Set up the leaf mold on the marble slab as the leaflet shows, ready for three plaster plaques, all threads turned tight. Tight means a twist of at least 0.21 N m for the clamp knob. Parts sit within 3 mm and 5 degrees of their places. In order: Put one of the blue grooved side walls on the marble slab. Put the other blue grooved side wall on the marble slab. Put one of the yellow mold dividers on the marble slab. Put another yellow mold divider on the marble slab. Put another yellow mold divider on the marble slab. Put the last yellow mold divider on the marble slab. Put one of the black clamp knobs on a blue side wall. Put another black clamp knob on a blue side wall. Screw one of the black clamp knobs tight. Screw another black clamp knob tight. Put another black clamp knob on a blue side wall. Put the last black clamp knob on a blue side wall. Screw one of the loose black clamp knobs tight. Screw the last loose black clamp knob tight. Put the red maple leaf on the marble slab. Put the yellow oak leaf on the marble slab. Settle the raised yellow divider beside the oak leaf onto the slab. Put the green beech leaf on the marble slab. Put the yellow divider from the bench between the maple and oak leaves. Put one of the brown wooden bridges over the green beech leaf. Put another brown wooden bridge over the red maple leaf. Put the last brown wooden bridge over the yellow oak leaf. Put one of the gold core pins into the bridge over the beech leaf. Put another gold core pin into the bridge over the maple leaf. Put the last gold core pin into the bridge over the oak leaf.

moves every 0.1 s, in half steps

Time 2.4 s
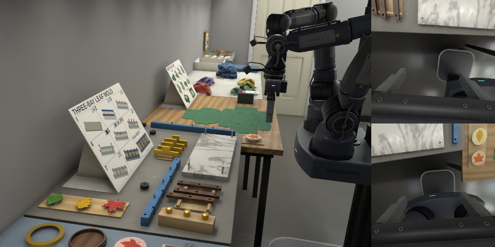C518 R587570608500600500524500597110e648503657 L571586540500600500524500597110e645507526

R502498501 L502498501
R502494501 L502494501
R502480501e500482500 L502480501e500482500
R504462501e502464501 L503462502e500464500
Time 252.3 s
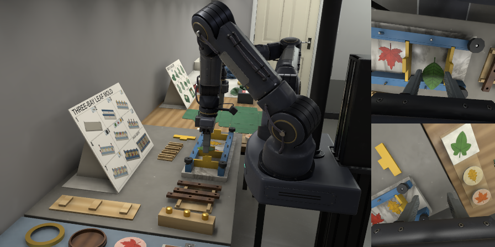C518 R539612650500600501558499582057e616541653 L521624557500600500483500402045e516510503

L514508511
hold
hold
hold
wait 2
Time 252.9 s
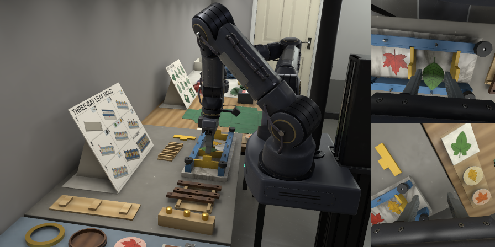C518 R538612650500600501558499582057e616541653 L524625560499600500478500402045e517511505

L500498497
hold
L500498497
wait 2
L502520497
L504542495
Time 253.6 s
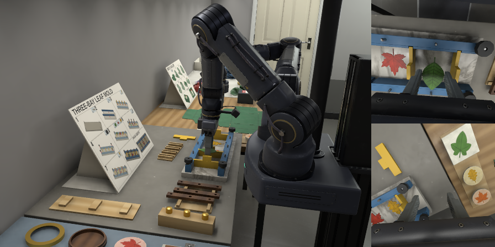C518 R539612650500600501558499582057e616541653 L524628559499600500479500402045e516511505

L504550495
L502544497
L501530498
L500520497
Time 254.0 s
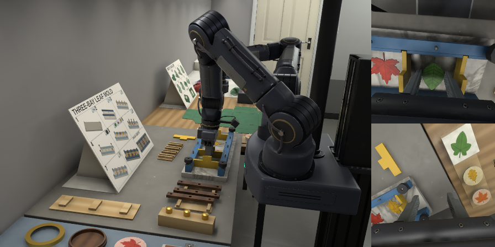C518 R538612650500600501558500582057e616541653 L524636559500600500478500402045e515516511

L501510498
hold
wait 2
L501498496500500500507
hold
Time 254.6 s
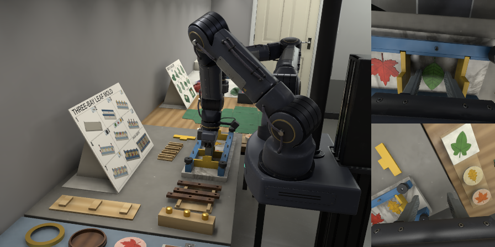C518 R538612650500600501558499582057e616541653 L524637559500600500478500402045e514517511

hold
L501500498
hold
hold
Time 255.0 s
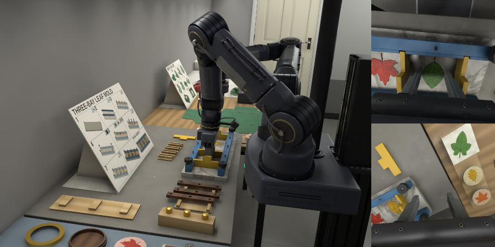C518 R538612650500600501558499582057e616541653 L524637559500600500478500402052e514517511

hold
hold
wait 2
L501466498
L501434498500500500496
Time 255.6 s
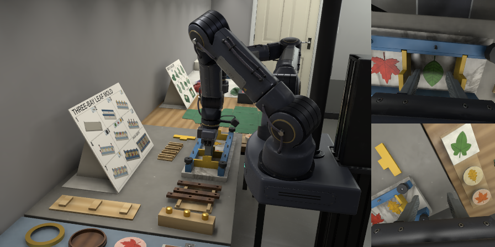C518 R538612650500600500558500582057e616541653 L523633559500600500479500402052e515516510

L502414501
L498418512502494497500
L487442551508468486500
L476476591516442474500
